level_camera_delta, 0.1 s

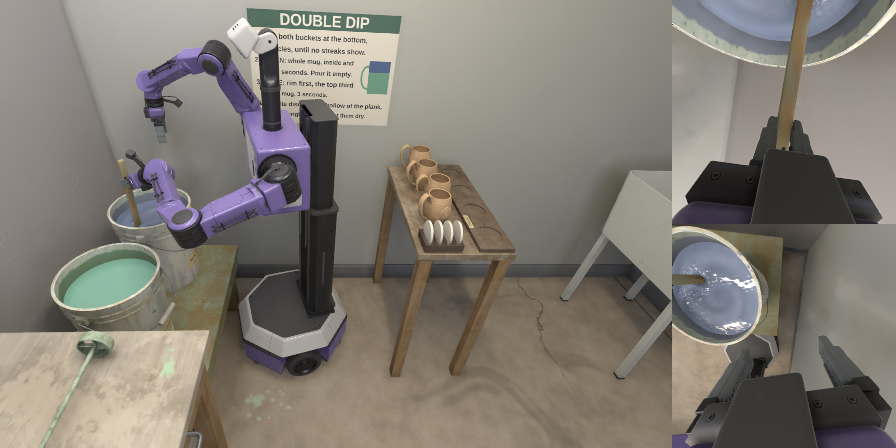R -681 657 1448, 0 100 0, -32 0 95, 94. L -723 725 1183, -81 43 40, -46 -3 -89, 21. Base. Camera 1629, 3 60 80, 100 -5 0

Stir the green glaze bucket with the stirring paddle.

R500500500500500500500 L481500556504500501479
